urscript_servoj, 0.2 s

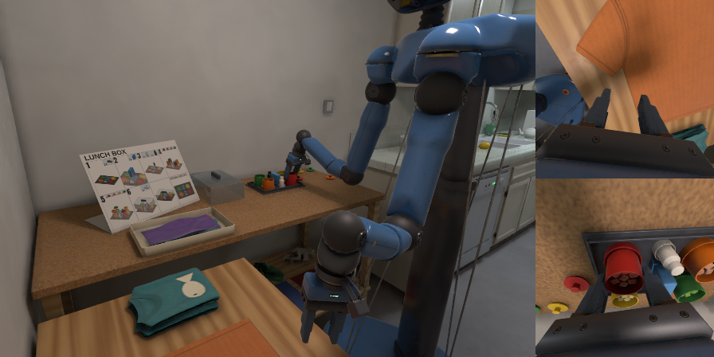R joints 48 8 112 1 -100 -1, 385 -551 63, 23 -24 -94, 73 68 1, 57. L joints 46 15 102 5 -111 -128, 404 529 49, 12 1 -99, 99 10 12, 47. Torso joints 690. Base. Camera 516 1019 516, -1 -96 -29, -100 0 2
servoj([0.8385, 0.1317, 1.9550, 0.0115, -1.7444, -0.0090]) # right
rq_move(99) # right
servoj([0.8090, 0.2576, 1.7743, 0.0863, -1.9353, -2.2423]) # left
rq_move(127) # left
set_torso([0.690])
set_base([0.000, 0.000, 0.0000])

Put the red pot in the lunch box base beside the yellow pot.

servoj([0.8380, 0.1243, 1.9401, 0.0111, -1.7216, -0.0088]) # right
rq_move(107) # right
set_base([0.000, 0.000, -0.0001])
